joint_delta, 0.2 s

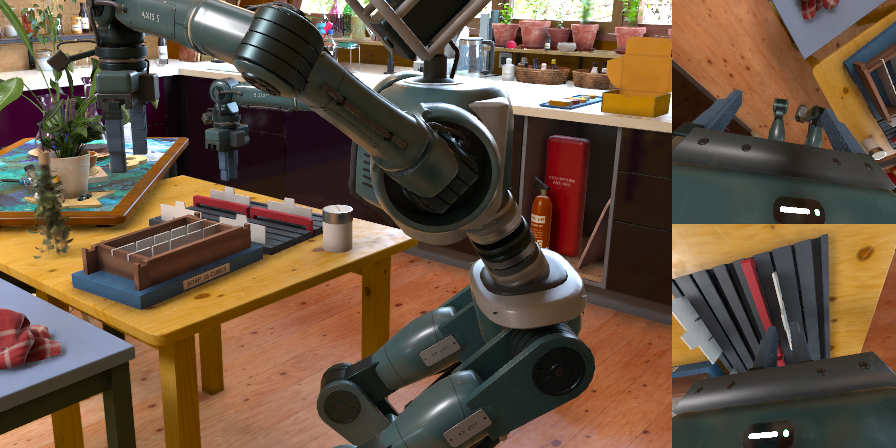R joints 87 67 -85 46 -92 91 14, 462 -632 103, 0 0 -100, -57 -82 0, 18. L joints 133 33 -114 81 124 -97 43, 482 195 330, 0 0 -100, 0 -100 0, 110. Torso joints 170. Base. Camera 184 1298 564, 0 -96 -29, -100 0 0

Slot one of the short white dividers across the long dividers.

R497500499502500496501500 B500500500
